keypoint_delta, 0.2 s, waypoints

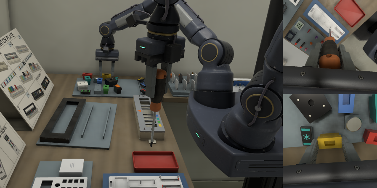R -140 487 1404, 0 100 0, -99 0 -11, 46. L 54 248 627, 0 100 0, 73 -1 69, 33. Base. Camera 529, 3 38 92, 100 -7 0

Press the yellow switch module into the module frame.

R501488500489499499509499501 L500500500476500477524500523
